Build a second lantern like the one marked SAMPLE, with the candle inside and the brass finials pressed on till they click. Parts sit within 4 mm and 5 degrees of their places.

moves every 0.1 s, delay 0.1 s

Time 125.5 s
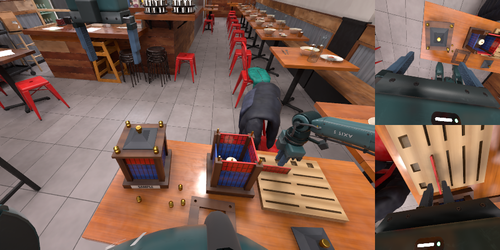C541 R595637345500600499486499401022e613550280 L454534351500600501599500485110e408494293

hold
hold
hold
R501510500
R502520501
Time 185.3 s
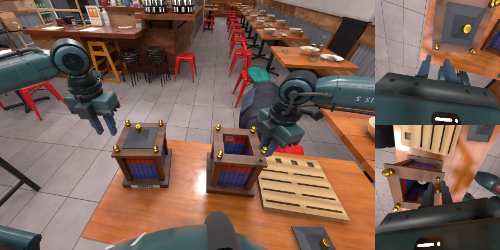C541 R560595326500600499530499405017e615525278 L440581333500600500600500491032e382534286

R501517498
R501518499e500504501
R501514500
R500507500
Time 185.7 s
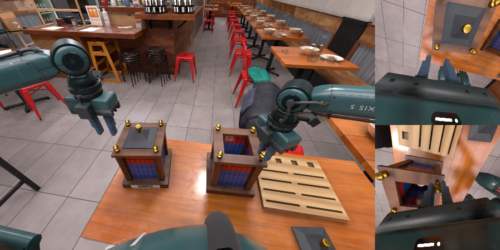C541 R561602326500600499530499405017e615527278 L440581333500600500600500491032e382534286

hold
hold
hold
R500503500
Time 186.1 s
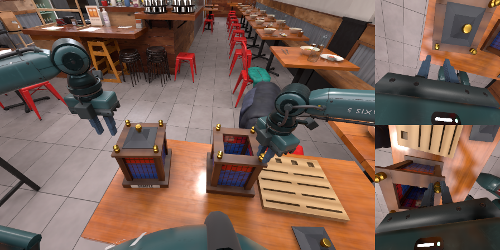C541 R561603326500600499530499405017e615527278 L440581333500600500600500491032e382534286

R500507500
R500510500
R500510501
R500510500
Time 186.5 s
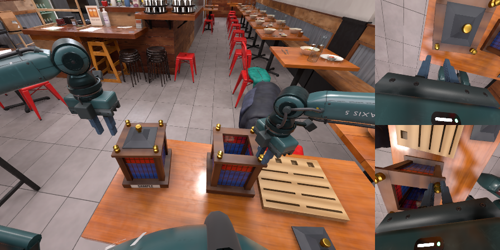C541 R561605326500600500530500405017e615528279 L441581333500600500600500491032e382534287

hold
R501503499
R501498498
R500495499
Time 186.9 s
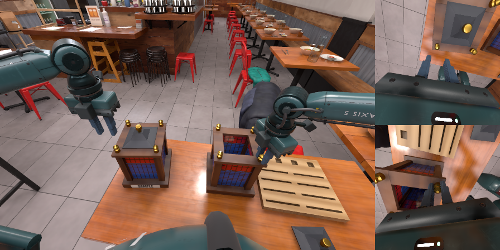C541 R561604326500600500530500405017e615528279 L440581333500600500600500491032e382534286

R500493500
R500494500
hold
hold
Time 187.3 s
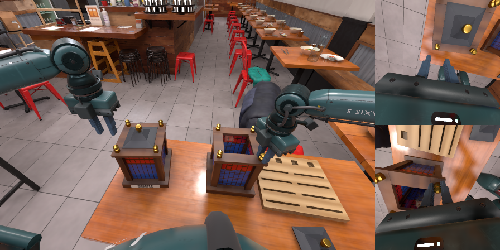C541 R561603326500600499530499405017e615527278 L440581333500600500600500491032e382534286

R500500500
R500502500500500500515
R500502500
L500500500
hold
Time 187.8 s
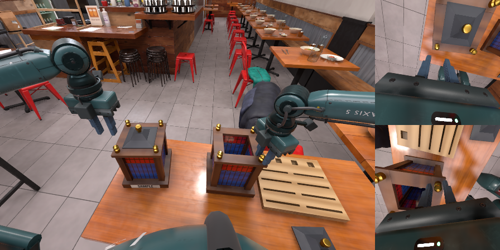C541 R561604326500600499530499405032e615528279 L440581333500600500600500491032e382534286

hold
hold
R500484499
R500468498
R504461495500502499500
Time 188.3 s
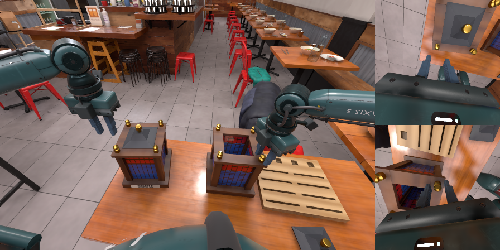C541 R561599326500600500530500405032e616525277 L440581333500600500600500491032e382534286

R509464491500505498500
R514476486501508497500e509486484
R519491481501510496508e512491481
R524510477500512495500
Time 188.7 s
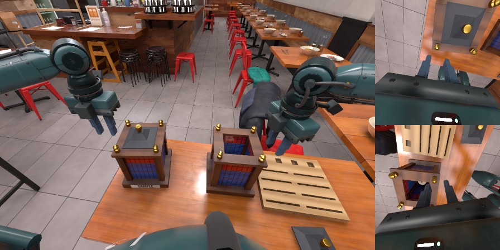C541 R566587321504600501522500402032e620520270 L440581333500600500600500491032e382534286

R526526475500514494500
R527535474500515494500
R528537473500515494500
R528538472500514494500
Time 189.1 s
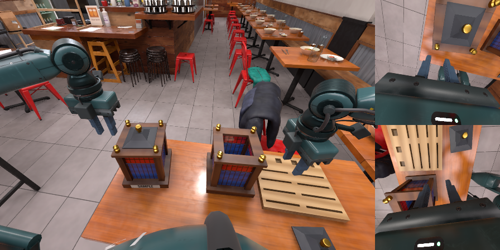C541 R577598310512599499501499400040e627525262 L440581333500600500600500491032e382534286

R528538472500514493500
R528538472499515493500
R528537471499515494500
R527537471498515494500
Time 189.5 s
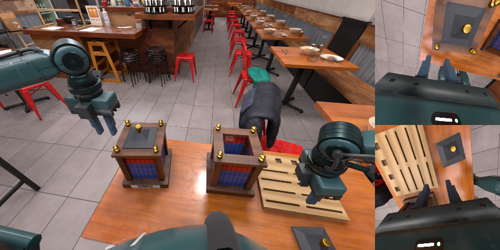C541 R589614298521598495479500402040e632533254 L440581333500600500600500491032e382534286

R527537471498515494500e508523483
R526536473498514494500e506524481
R525533474498513495500
R519525480498510496500
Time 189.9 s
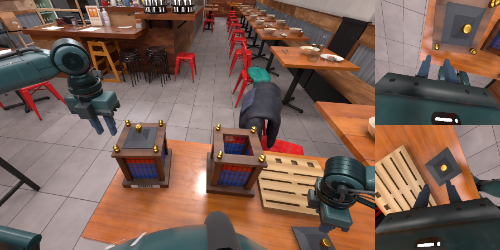C541 R601630286527595487458500409040e634542247 L440581333500600500600500491032e382534286

R514518486499507497500
R507509492499504498500
R502503497
hold
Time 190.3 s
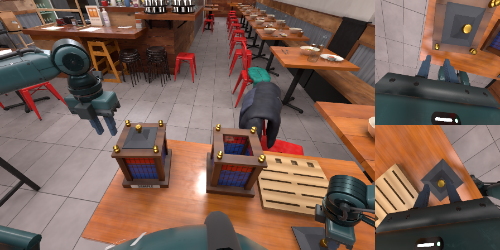C541 R606637280530594482449500414040e634544246 L440581333500600500600500491032e382534286

hold
R499504497501499501500
R498509493501499502500
R499515494
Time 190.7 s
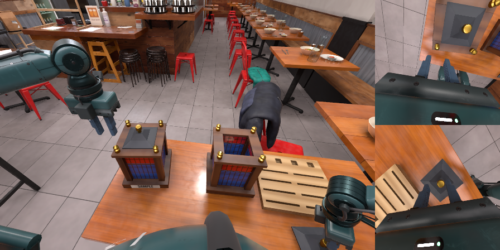C541 R606638279529594483450500413040e635544245 L440581333500600500600500491032e382534286

R500518499
R500516501
R500511500
R500505500
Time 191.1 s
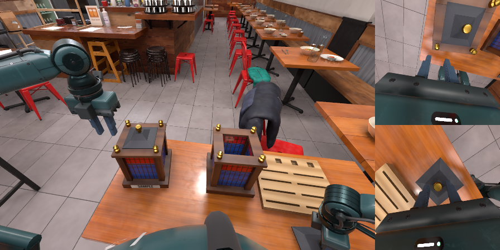C541 R606645278528595483450499413040e634547248 L440581333500600500600500491032e382534286

hold
hold
R500500500500500500460
hold
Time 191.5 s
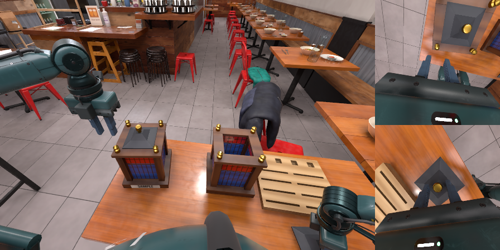C541 R606646279528595483450499413039e634547248 L440581333500600500600500491032e382534286

hold
hold
hold
hold
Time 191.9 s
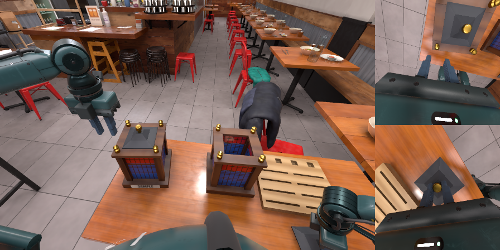C541 R606646278528595483450499413021e634547248 L440581333500600500600500491032e382534286

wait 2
R499485501
R497469503
R490460511
R483458518499501500500
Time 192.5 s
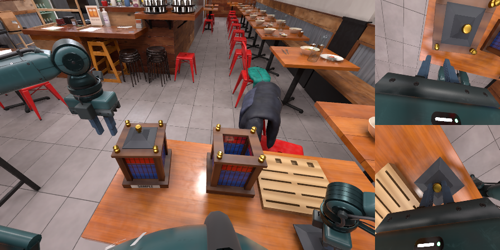C541 R605637280528595484450500413021e635544245 L440581333500600500600500491032e382534286

R480457522
R479457523
R479456523500501500500
R479456523
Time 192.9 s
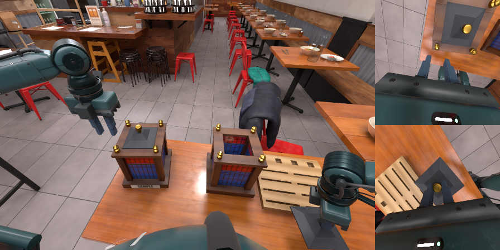C541 R596618289528594483449499414021e632538253 L440581333500600500600500491032e382534286

R479457523e490483523
R479457523500501500500e488480524
R479456523e486480524
R479457522e485481523
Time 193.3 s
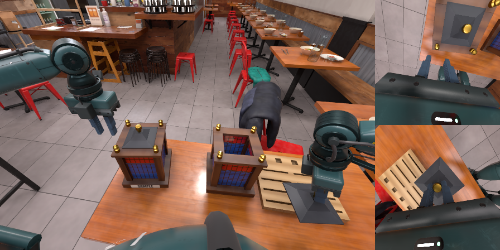C541 R587599299528594482448499415021e627530263 L440581333500600500600500491032e382534286

R479459522500501500500e483481523
R478463524e480480524
R474472529e473476528
R470481534500501500500e467479532
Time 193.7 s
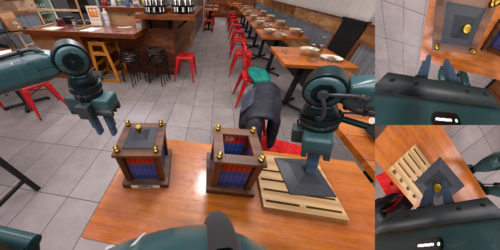C541 R577583310528594482447499415021e618521274 L440581333500600500600500491032e382534287

R467486537e462485534
R465488538500501500500e458483531
R465488538500501499500e456487529
R466488538500501499500e456495527
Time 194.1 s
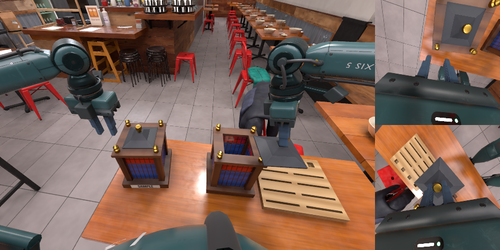C541 R562576325528594480445499416021e600514287 L440581333500600500600500491032e382534286

R469493535501501500500e458501524
R472500531501501500500
R478512525
R484522519
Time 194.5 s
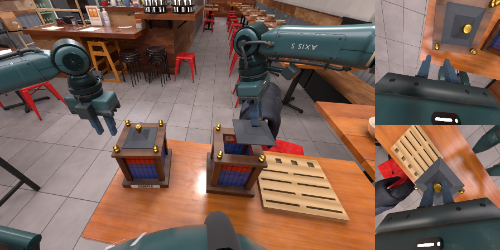C541 R549575340528594480444499417021e583517296 L440581333500600500600500491032e382534286

R493527510500500500500
R498524504
R501514500
hold
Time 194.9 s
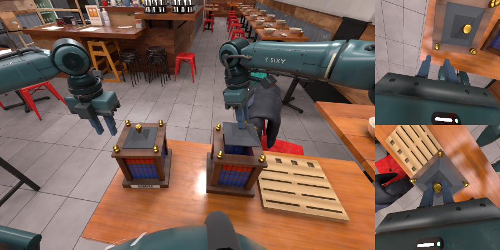C541 R546585344528594480444499417021e579522299 L440581333500600500600500491032e382534286

R500500500
hold
R500501500
R501509501500501500500
R502517502
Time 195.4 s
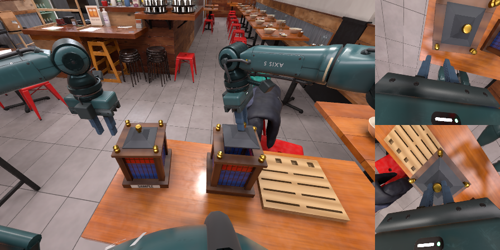C541 R546586344528594480444499417021e579523299 L440581333500600500600500491032e382534286

R501520501
R500518500
R500515500
R500511500
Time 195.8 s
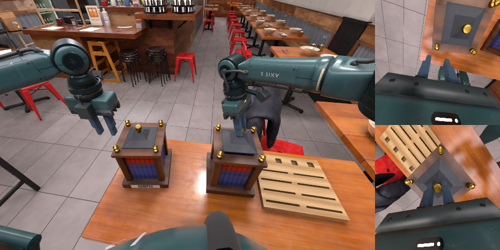C541 R546594344528594480443499418021e579527300 L440581333500600500600500491032e382534286

R500505500
hold
R500501500
hold
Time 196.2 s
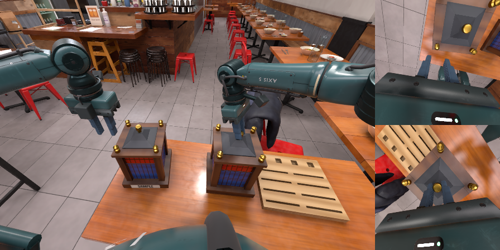C541 R546596344528594480443500418021e579528300 L440581333500600500600500491032e382534287

R500501500500500500515
hold
hold
hold
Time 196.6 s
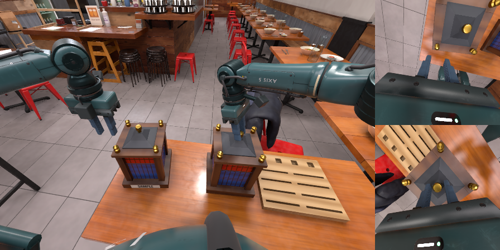C541 R546596344528594480443500418036e579528300 L440581333500600500600500491032e382534286

R500500500
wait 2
R500486500
R500472499
R500464496
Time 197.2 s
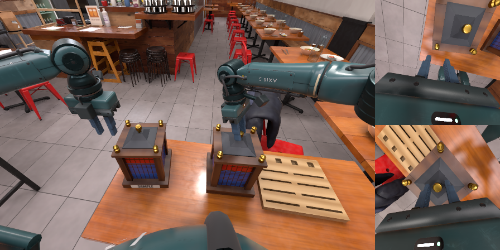C541 R546592344528594480443500418036e580525299 L440581333500600500600500491032e382534286

R501466491
R502473482
R503482473
R505491463e524485486
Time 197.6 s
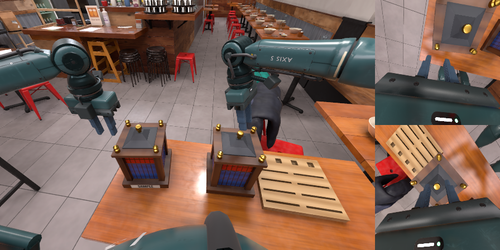C541 R547579338528594481443500418036e586518295 L440581333500600500600500491032e382534286

R506498456
R505502453
R505502454
R505502456
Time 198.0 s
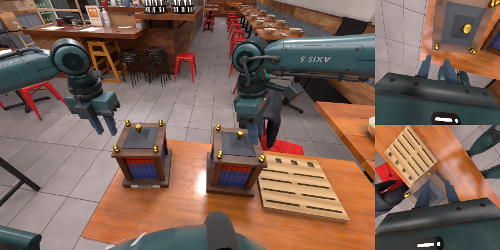C541 R549578319528594481443500418036e597514289 L440581333500600500600500491032e382534286

R504501460
R504501469
R503501478
R501501488
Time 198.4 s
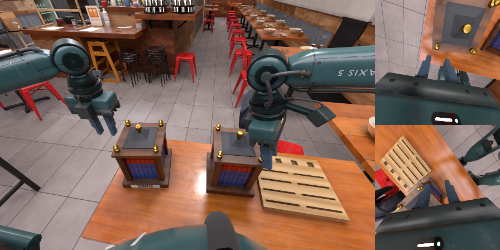C541 R552579304528594481443500418036e604513284 L440581333500600500600500491032e382534287

hold
hold
hold
hold
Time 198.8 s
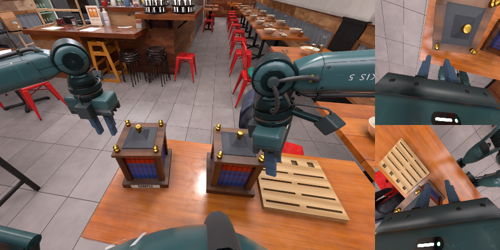C541 R552579302528594480443499418036e604513284 L440581333500600500600500491032e382534286

hold
hold
hold
hold
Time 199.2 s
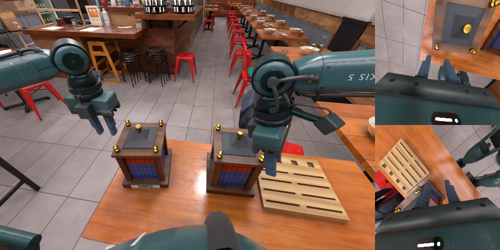C541 R552579302528594480443499418036e604513284 L440581333500600500600500491032e382534286

hold
hold
hold
hold
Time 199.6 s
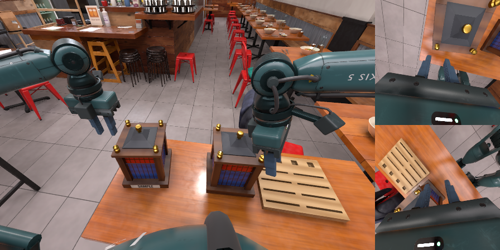C541 R552579302528594480443499418036e604513284 L440581333500600500600500491032e382534286

done
